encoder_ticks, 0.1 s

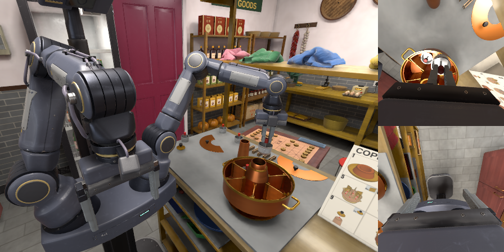R joints 91 -42 99 92 22 84 6, 375 -39 1172, 0 0 -100, 0 -100 0, 110. L joints 95 17 64 82 -33 79 102, 318 561 1103, 0 0 -100, 74 67 0, 15. Torso joints 562. Base. Camera 664 -105 1458, -73 56 -40, 61 79 -1
3087,1570,3175,3095,2294,3006,2121,110,3127,2240,2776,2986,1677,2952,3207,15,562,0,0,2048

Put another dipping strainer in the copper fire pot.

3087,1570,3175,3094,2294,3007,2121,110,3029,2287,2773,2973,1623,2970,3297,7,562,0,0,2048
